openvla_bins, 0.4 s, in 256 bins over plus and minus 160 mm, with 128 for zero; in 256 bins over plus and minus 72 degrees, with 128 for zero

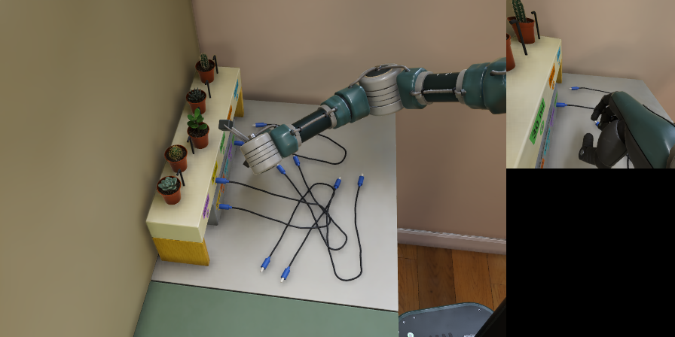R 3 -34 1304, -30 40 87, 53 -68 50, 13, tips 17 27 106, 18 67 108, 6 44 74, -10 41 65, -21 39 59. Base. Camera 1134, -5 -61 -79

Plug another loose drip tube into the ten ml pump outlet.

169 137 177 135 147 162 36 128 128 128 128 128 128 128 128 128 128 128 129 128 128 128 128 128 128
